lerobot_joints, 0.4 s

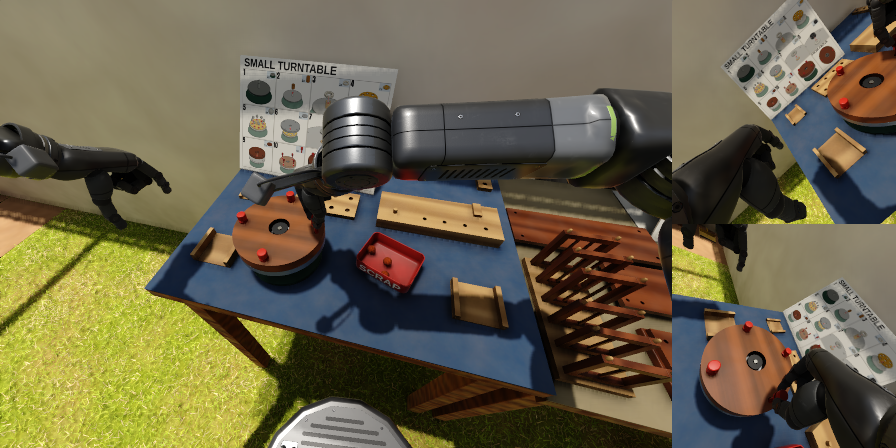R joints 114 15 -93 109 71 -68 66, 449 85 136, 0 0 -100, 83 56 0, 3, tips 15 34 124, 16 58 125, 6 45 63, -10 43 55, -22 42 51. L joints 107 90 -81 115 92 -69 9, 442 397 152, 0 0 -100, -95 30 0, 56, tips 15 2 124, 15 -95 125, 6 -44 74, -10 -40 66, -21 -39 60. Torso joints 187. Base. Head 6 40. Camera 154 11 467, 65 7 -76, 10 -100 -1
{"right_j1.pos": 114.5, "right_j2.pos": 15.5, "right_j3.pos": -92.7, "right_j4.pos": 108.7, "right_j5.pos": 71.4, "right_j6.pos": -68.5, "right_j7.pos": 65.6, "right_grip.pos": 3, "right_thumb_x.pos": 15.2, "right_thumb_y.pos": 33.7, "right_thumb_z.pos": 123.6, "right_index_x.pos": 16.2, "right_index_y.pos": 57.6, "right_index_z.pos": 125.2, "right_middle_x.pos": 6.4, "right_middle_y.pos": 44.8, "right_middle_z.pos": 62.8, "right_ring_x.pos": -9.7, "right_ring_y.pos": 43.2, "right_ring_z.pos": 55.5, "right_little_x.pos": -22.1, "right_little_y.pos": 42.1, "right_little_z.pos": 50.9, "left_j1.pos": 107.2, "left_j2.pos": 89.7, "left_j3.pos": -81.1, "left_j4.pos": 114.8, "left_j5.pos": 91.6, "left_j6.pos": -68.9, "left_j7.pos": 9.1, "left_grip.pos": 59, "left_thumb_x.pos": 14.5, "left_thumb_y.pos": 1.8, "left_thumb_z.pos": 124.4, "left_index_x.pos": 15.4, "left_index_y.pos": -95.4, "left_index_z.pos": 125.5, "left_middle_x.pos": 6.4, "left_middle_y.pos": -43.7, "left_middle_z.pos": 74.0, "left_ring_x.pos": -9.7, "left_ring_y.pos": -40.0, "left_ring_z.pos": 66.4, "left_little_x.pos": -21.0, "left_little_y.pos": -39.3, "left_little_z.pos": 59.9, "t1.pos": 187.5, "forward.pos": 0.0, "left.pos": 0.0, "turn_left.pos": 0.0, "pan.pos": 5.7, "tilt.pos": 40.2}

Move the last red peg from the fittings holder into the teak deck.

{"right_j1.pos": 114.0, "right_j2.pos": 15.5, "right_j3.pos": -93.1, "right_j4.pos": 108.9, "right_j5.pos": 70.6, "right_j6.pos": -68.2, "right_j7.pos": 65.9, "right_grip.pos": 0, "right_thumb_x.pos": 20.2, "right_thumb_y.pos": 65.6, "right_thumb_z.pos": 108.6, "right_index_x.pos": 22.5, "right_index_y.pos": 25.5, "right_index_z.pos": 108.2, "right_middle_x.pos": 6.3, "right_middle_y.pos": 44.3, "right_middle_z.pos": 63.1, "right_ring_x.pos": -9.8, "right_ring_y.pos": 42.5, "right_ring_z.pos": 55.6, "right_little_x.pos": -21.8, "right_little_y.pos": 42.2, "right_little_z.pos": 51.1, "left_j1.pos": 107.2, "left_j2.pos": 89.7, "left_j3.pos": -81.1, "left_j4.pos": 114.8, "left_j5.pos": 91.6, "left_j6.pos": -68.9, "left_j7.pos": 9.1, "left_grip.pos": 59, "left_thumb_x.pos": 14.6, "left_thumb_y.pos": 1.8, "left_thumb_z.pos": 124.5, "left_index_x.pos": 14.9, "left_index_y.pos": -95.1, "left_index_z.pos": 125.3, "left_middle_x.pos": 6.4, "left_middle_y.pos": -43.7, "left_middle_z.pos": 74.1, "left_ring_x.pos": -9.7, "left_ring_y.pos": -39.9, "left_ring_z.pos": 66.4, "left_little_x.pos": -21.6, "left_little_y.pos": -39.4, "left_little_z.pos": 59.2, "t1.pos": 187.5, "forward.pos": 0.0, "left.pos": 0.1, "turn_left.pos": 0.0, "pan.pos": 5.7, "tilt.pos": 40.2}
